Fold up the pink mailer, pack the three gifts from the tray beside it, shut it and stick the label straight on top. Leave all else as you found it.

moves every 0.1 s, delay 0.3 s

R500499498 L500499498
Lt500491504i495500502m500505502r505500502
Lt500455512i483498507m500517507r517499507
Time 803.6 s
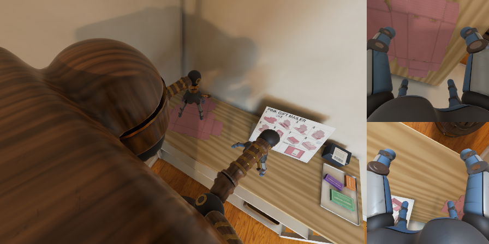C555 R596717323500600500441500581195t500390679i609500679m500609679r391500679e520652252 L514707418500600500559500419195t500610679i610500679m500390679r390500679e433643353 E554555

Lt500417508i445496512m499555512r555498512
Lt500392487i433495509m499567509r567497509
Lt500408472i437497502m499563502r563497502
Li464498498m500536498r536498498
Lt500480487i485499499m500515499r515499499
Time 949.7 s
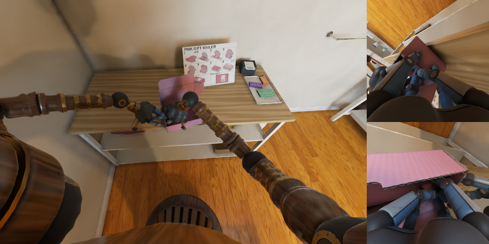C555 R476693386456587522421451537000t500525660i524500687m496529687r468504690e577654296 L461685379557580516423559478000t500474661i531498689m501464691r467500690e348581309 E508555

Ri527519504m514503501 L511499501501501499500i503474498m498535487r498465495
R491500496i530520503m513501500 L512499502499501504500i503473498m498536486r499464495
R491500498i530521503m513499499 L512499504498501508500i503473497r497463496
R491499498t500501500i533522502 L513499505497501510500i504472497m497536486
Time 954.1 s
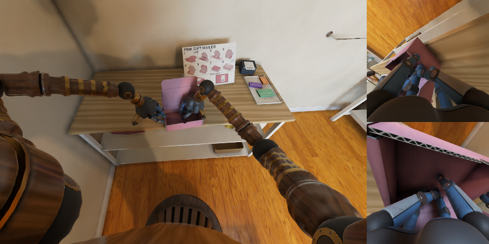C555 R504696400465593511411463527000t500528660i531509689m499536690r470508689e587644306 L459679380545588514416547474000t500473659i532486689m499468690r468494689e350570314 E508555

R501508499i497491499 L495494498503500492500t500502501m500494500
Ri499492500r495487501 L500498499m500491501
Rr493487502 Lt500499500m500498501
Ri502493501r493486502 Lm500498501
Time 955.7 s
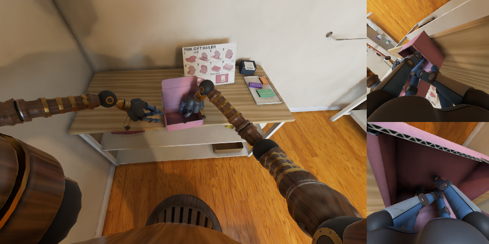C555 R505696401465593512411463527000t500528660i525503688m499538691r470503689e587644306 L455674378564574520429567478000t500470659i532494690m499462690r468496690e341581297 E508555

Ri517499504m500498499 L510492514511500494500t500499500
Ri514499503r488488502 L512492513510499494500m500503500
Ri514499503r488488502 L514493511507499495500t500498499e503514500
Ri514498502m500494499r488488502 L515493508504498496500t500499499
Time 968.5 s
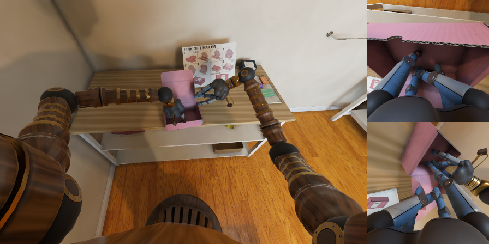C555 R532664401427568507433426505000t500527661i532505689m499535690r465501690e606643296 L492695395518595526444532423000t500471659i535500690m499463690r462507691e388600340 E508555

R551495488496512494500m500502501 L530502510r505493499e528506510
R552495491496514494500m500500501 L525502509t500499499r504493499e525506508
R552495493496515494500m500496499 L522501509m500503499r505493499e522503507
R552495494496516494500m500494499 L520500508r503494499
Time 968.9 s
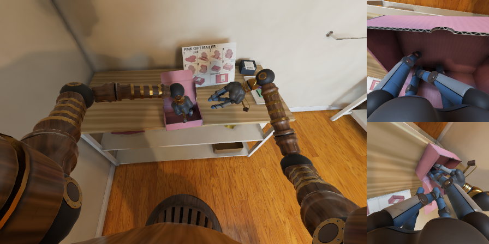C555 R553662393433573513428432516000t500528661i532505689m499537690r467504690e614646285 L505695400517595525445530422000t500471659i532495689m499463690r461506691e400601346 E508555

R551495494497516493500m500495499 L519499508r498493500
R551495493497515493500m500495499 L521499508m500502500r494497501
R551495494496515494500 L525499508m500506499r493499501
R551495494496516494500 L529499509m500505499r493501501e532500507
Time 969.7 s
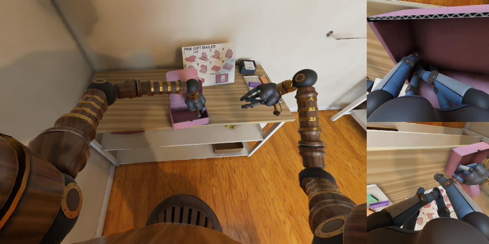C555 R597659389456585530434447554000t500528661i532505689m499536690r468504690e624645274 L524695408518595525445531422000t500471659i532495689m499464690r475496689e418602351 E508555

R537495496498513495500m500498500 L530499510t500499499m500507499
R516498497m500499500 L530499510501501500500t500499500
R502499499 L530500509t500499500m500501500
Rm500496499 L530499509
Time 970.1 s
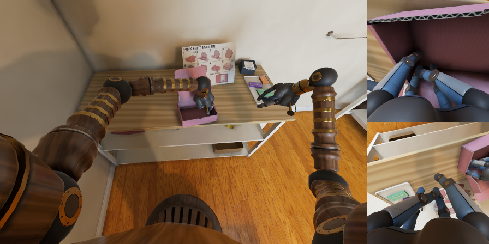C555 R622657386474590534446457573000t500527661i532505689m499535690r468504690e630641270 L539695413519595524444531423000t500472659i532495689m499465690r475496688e436601353 E508555

L530499509t500500499e541498496
Rm500497499 L530498509501501499500m500501500e543497496
L529498509
Rt500500499 L526499508t500504504
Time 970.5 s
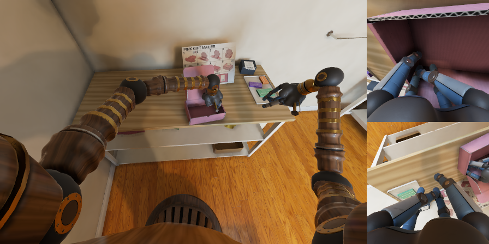C555 R624657386475591535448458574000t500527661i532505689m499536690r468504690e630641270 L553695418519595524443530423000t500472660i532495689m499464690r475496688e453601352 E508555

Rm500499500 L523499507t500498498m500502499
L520499505t500497498m500503499
L513499503
Rt500502499m500498500 L505498501
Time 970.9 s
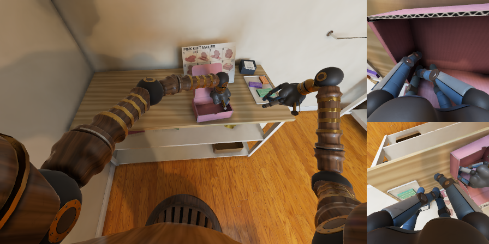C555 R624657386476591535448458574000t500527661i532505689m499535690r468504690e630641270 L564695422519595524443531424000t500473660i532495689m499464690r475496688e465600350 E508555

Lm500499500
Rm500497500 Lt500500499
Rt500501499m500496499
Rm500495499 Lt500499500m500504500
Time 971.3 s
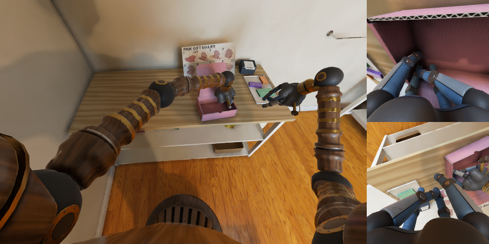C555 R624657386475591535448458574000t500527661i532505689m499536690r468504690e630641270 L571695424519595524443531424000t500472660i532495689m499465690r475496688e475600347 E508555

Rt500501499m500496499 Lt500498499m500505500
R498498498m500496499 L497499498t500499499
Rt500500501 Lt500498498
Rt500501499 L497498499m500504499
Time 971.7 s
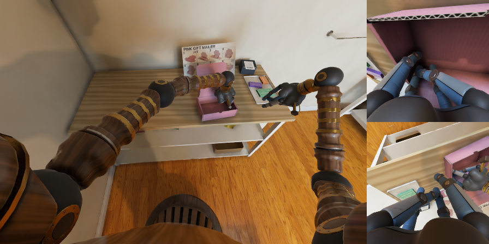C555 R624657386475591535448458574000t500527661i532505689m499536690r468504690e630641270 L571695424519595525443531424000t500472660i532495689m499463690r475496688e475600347 E508555

Rt500501500m500497499 Lt500499499
Rt500502498 Lm500503499
Rt500500499m500498500 Lt500499499m500504499
Rt500482512i512500502m500510501r488499501 Lt500500499
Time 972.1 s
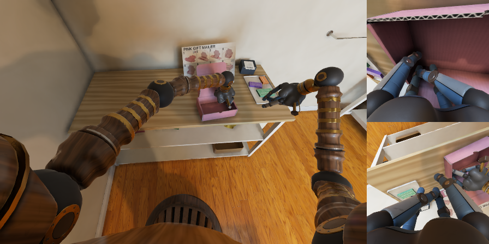C555 R624656386475591535448458574000t500527661i532505689m499535690r468504690e630641270 L570695424519595525443531424000t500472661i532495689m499463691r475496688e474600347 E508555

Rt500445528i538498502m500535501r463498501
Rt500409528i562496495m501559494r439497495
Rt500388506i559496490m501556491r442497491
Rt500421494m501545488r454498488 Lt500498499
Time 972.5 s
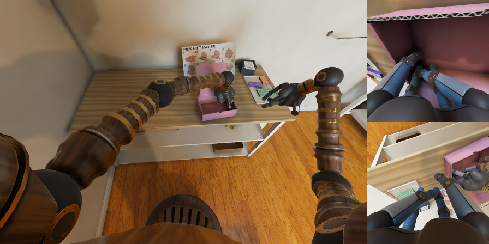C555 R624656386475591535448458574002t500517668i538505690m499539691r463503691e630641270 L570695424519595525443531424000t500473661i532495689m499464690r475496688e474600347 E508555

Rt500459490i525499491m500525491r474499491
Rt500483493
Lt500499500
L498498497
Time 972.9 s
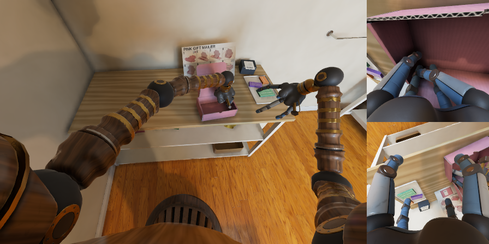C555 R624656386475591535448458574187t500399683i602501682m500605681r395500681e630641270 L570695424519595525443531424000t500473661i532495689m499465690r475496688e474600347 E508555

L492497490t500499499
L485494483t500499498
L482486480t500499498e471494511
L482478481t500500499
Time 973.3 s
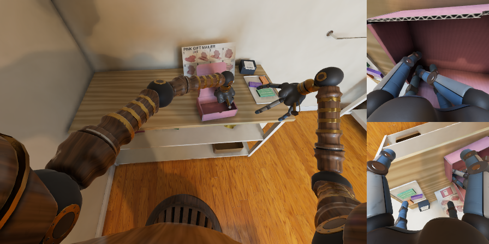C555 R624657386475591535448458574195t500390679i609500679m500609679r391500679e630641270 L570695423519595525443531424000t500473661i532495689m499464690r475496688e474600347 E508555

L483468483t500496496
L484461483t500494494
L480460483t500497498e474481509
L475464483t500499499m500503499e469481507
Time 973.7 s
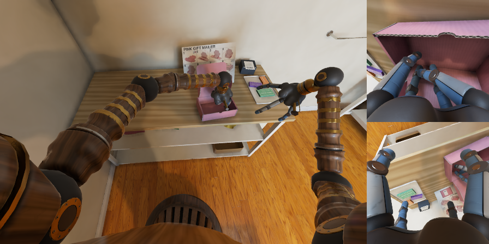C555 R624657386475591535448458574195t500390678i610500679m500609679r390500679e630641269 L562686414520595526443532424000t500473660i532495689m499464690r475496688e455596353 E508555

L467472481t500503503m500502499e463488504
L461480478t500502501e458493501
L456486477e456495499
L453490476m500499500e454496496
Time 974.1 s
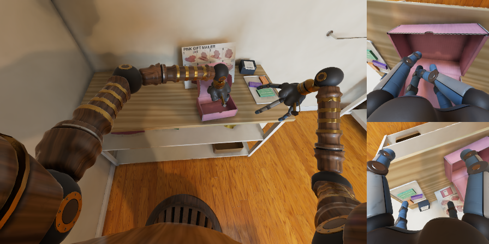C555 R624657386475590535448457574195t500390678i610500679m500609679r390500679e630641270 L553672408520595526443532424000t500472660i532495689m499464690r475496688e443590356 E508555

L452492476t500498499e452497493
L451492477m500502500e454497491
L450494479500499500500t500497498m500503500e454499488
L450495481502498499500t500499499m500502500e452501484
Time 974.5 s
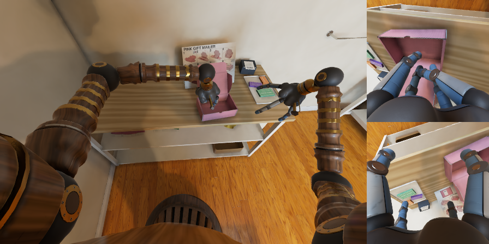C555 R624657386475591535448457574195t500390678i610500679m500609679r390500679e630641269 L532667397520595526443533424000t500473661i532495689m499464690r475496688e417587355 E508555

L449498484503496499500t500499499e450504480
L447500487504495498500m500503500e452503477
L447501489504494497500e450505472
R497500498499500499500t500505500i497500500m500497500r503500499 L447501489505493497500e451508468
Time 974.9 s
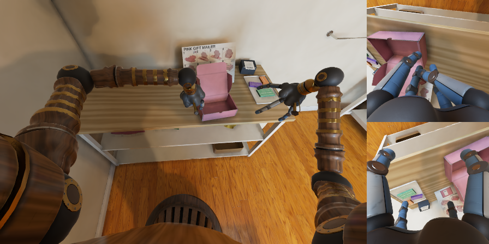C555 R624656386475591535448457574195t500390678i610500679m500609679r390500679e630641270 L510665389521593530446536424000t500472660i532495689m499464690r475496688e394587348 E508555

R488503494493500495500t500510500i492500500m500492500r508500499e503492509 L447501489505493497500t500499499m500505499e452507465
R478507490487499491500t500513500i488500500m500488500r511500500e509483515 L447502490506494497500m500504499e454506461
R473509489485499488500t500510500i489500500m500489500r512500500e515475517 L447502491506494497500t500499499e456506457
R473510488485499488500t500507500i489500500m500489500r512500500e517469519 L447502490505493497500e458507454
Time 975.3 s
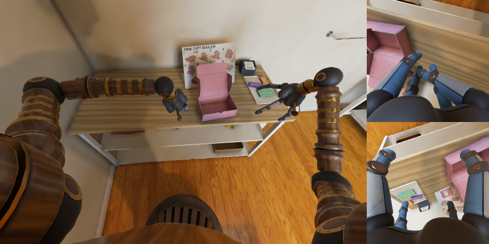C555 R622658385478593531447462576191t500395679i606500679m500606679r394500679e631640271 L487665385522590539456545422000t500473661i532495689m499463691r475496688e371590333 E508555

R474509487484499489500t500505500i489500500m500489500r512500500e515465523 L447501489505493497500m500504499e461506450
R477508487485499490500t500505500i489500500m500489500r512500500e511466526 L452501490506494498500e466506451
R486505492491499494500t500506500i489500500m500489500r512500500e505478518 L471501493504496499500e481504470
Rt500507500i489500500m500489500r511500500 L491500497t500500499m500503499
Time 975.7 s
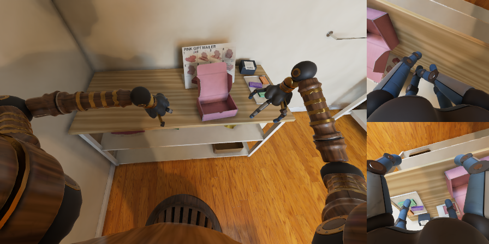C555 R612662379495600508441491580164t500407679i591500679m500591679r409500679e638628278 L465666381522585549466553423000t500473661i532495689m499464690r475496688e352592312 E508555

Rt500508500i496500500m500496500r505500500
R501500500500500501500t500508500i496500500m500496500r504500500 L502500500
Rt500509500i497500500m500497500 Lt500498499m500501500
Rt500502501i490500500m500490500r510500500 Lm500501500
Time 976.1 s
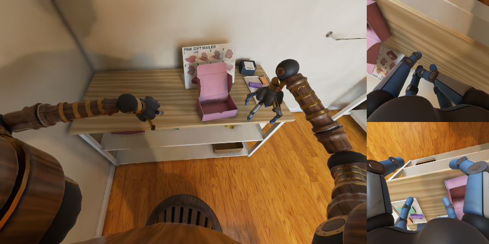C555 R609664377501600500441500580144t500415679i579500679m500579679r422500679e640623282 L457666380521583552469556423000t500473661i532495689m499465690r475496688e347593304 E508555

Rt500499500i499500500m500499500r501500500
R499499499t500502500i500499500m500501500 Lt500500499
Rm500503500 Lt500499499
Ri501500500
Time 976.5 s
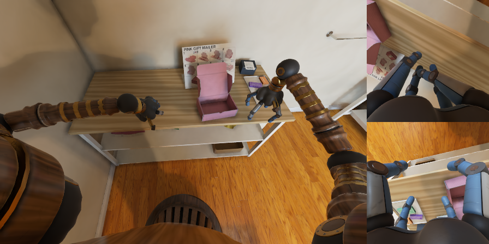C555 R608664377500600500441500580133t500421679i573500679m500573679r428500679e640623282 L457667380521583552469556423000t500473661i532495689m499464690r475496688e347593304 E508555

Lt500499500
Lt500500501m500503500
Lt500499499 B501498501
Lt500497497m500504499 B502492505
